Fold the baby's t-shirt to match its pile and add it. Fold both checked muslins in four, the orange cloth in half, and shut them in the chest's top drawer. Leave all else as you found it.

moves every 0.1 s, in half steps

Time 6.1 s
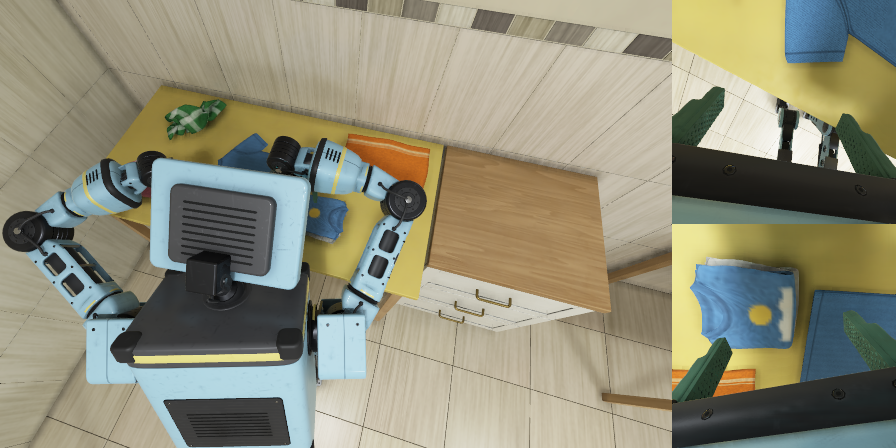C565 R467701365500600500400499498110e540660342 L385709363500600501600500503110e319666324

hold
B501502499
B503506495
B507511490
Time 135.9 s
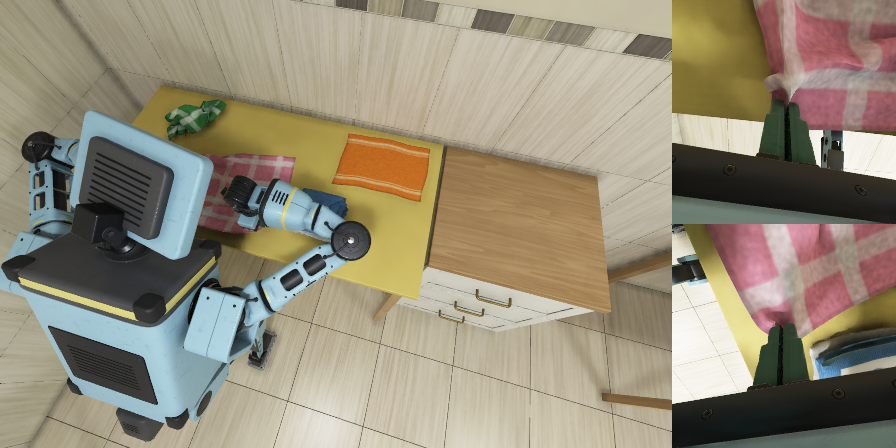C565 R439721355502600507526493596002e508673321 L363726371501600505593501464002e289675392

R496524488 L491544480494494501500
R495526490497500501500 L492546483494494501500e497518501
R495526490497500501500 L494546487494494501500
R495526490497500501500 L497546491
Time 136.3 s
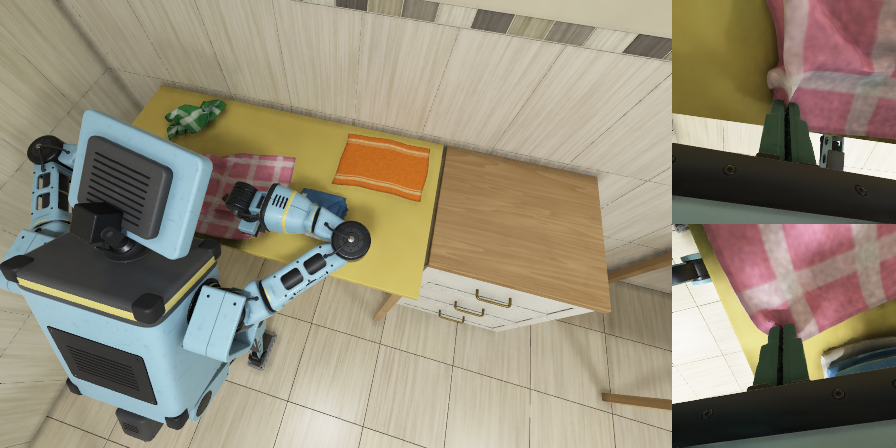C565 R438726352501600505527495596002e508675321 L361736368500600501595500468002e288680393

R497526491496500502500 L497544493497498501516
R499516494 L492526497
L484508502500500500528
L481500504
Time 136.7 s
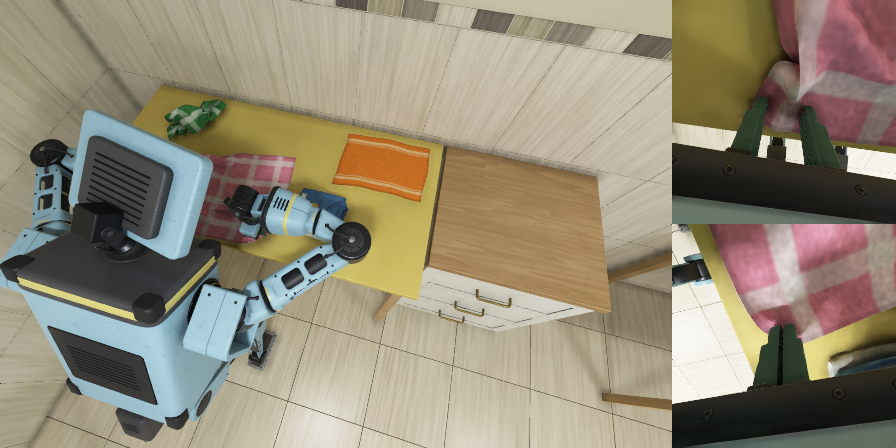C565 R438729351501600503527497596002e509677321 L359741368500600500595500468036e287684392

L482500505500500500505
L491498503
L496492502
L499474502
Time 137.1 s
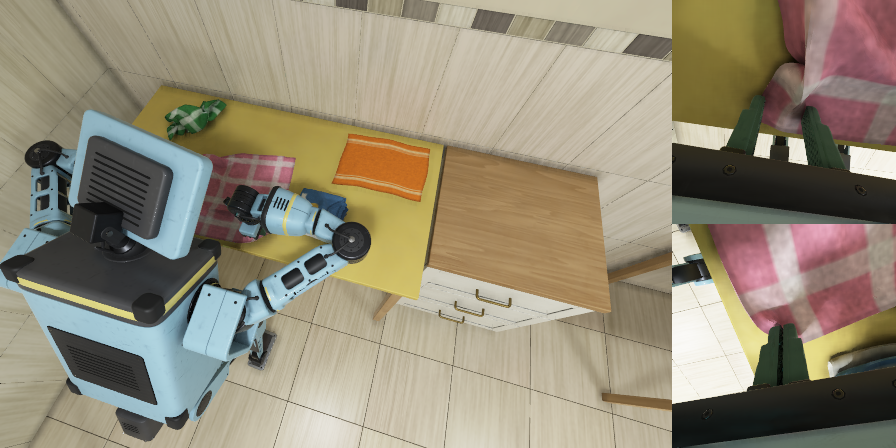C565 R438729351501600503527497596002e509677321 L357739368500600500595500468037e283684391

L500456500500502500500
L499458502500514500500
L500468504500526500500
L498472506500532500500
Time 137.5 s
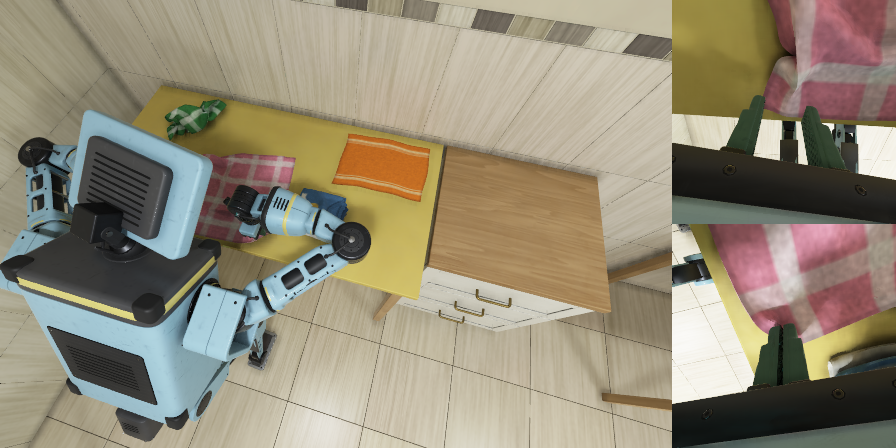C565 R437729351501600503527497596002e509677321 L357731369500600500590500456037e283680390

L498474506500534500500
L500476504500534500500
L500478504500534500497
Re501500498 L498480503500534500500e499488497
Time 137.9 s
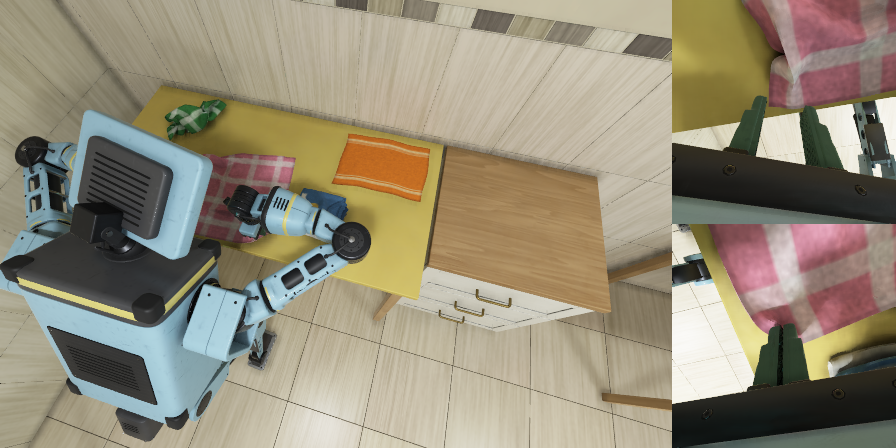C565 R437729351501600503527497596002e509677321 L357725370500600500575500434034e283678390

L498482503500534500500e499490497
L499484502500534500500e498494499
L499486502500534500500
L498492503500534500500
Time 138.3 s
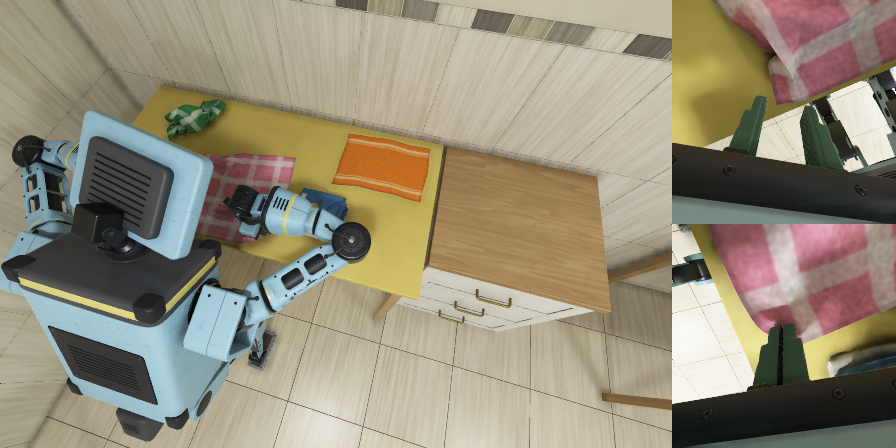C565 R438729351501600503527497596002e509677321 L356722370500600500555500417034e282677390

L497496501500532500500
L497496501500532500500
L497496501500534500500
L497496501500534500500
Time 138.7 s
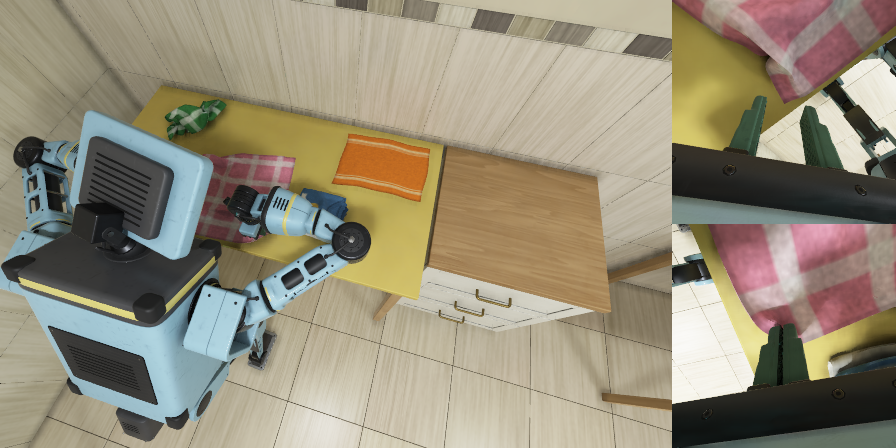C565 R437729351501600503527497596002e509677321 L356721371500600500532500405034e282678390

L497498501500534500500
L497498501500534500500
L497498501500532500497
L497498501500532500500e498500499
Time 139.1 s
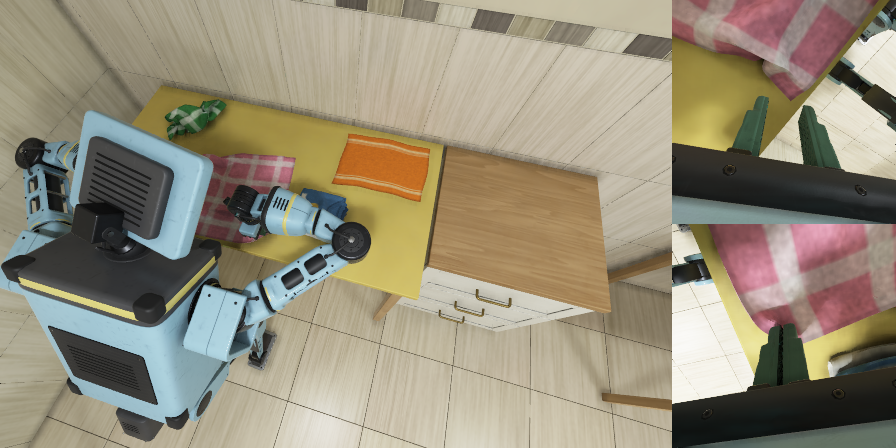C565 R437729351501600503527497596002e509677321 L355721371500600500507500400031e282679390

L496498502500534500500
L496500502500534500500
L497500501500530500500
L499500502500520500500
